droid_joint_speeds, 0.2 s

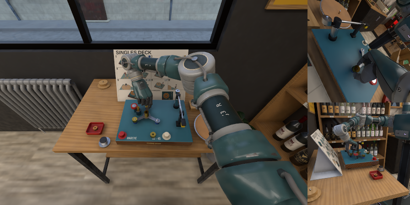R joints 96 13 -113 52 -59 111 21, 567 -103 883, 0 -1 -100, -96 -26 0, 15, tips 14 26 124, 15 67 125, 7 45 63, -10 43 56, -22 42 51. Torso joints 622. Base. Camera 133 -23 1345, 67 -18 -71, -26 -97 0

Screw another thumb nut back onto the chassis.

[0.28, -0.07, -0.34, 0.63, -0.60, -0.15, -1.45, 0.80, 0.000, -0.006, 0.000, 0.000, 0.006, 0.000, 0.000, -0.003, 0.015, 0.000, 0.003, 0.005, 0.000, 0.001, 0.005, -0.002, 0.000, 0.000, 0.00]
